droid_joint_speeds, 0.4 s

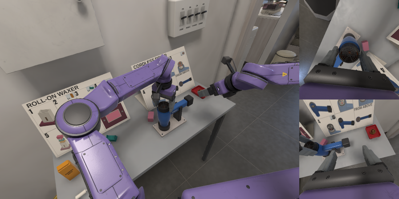R joints 145 45 58 125 70 62 46, 505 -91 236, 65 23 -72, 34 -94 0, 80. L joints 123 31 69 92 85 104 161, 513 114 174, 0 0 -100, 66 75 0, 69. Torso joints 662. Base. Camera 58 213 640, 74 -5 -67, -15 -99 -8

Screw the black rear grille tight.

[0.00, 0.00, 0.00, 0.00, 0.00, 0.00, 0.00, 0.14, 0.00, 0.00, 0.00, 0.00, 0.00, 0.00, 0.00, 0.79, 0.000, 0.000, 0.000, 0.000]
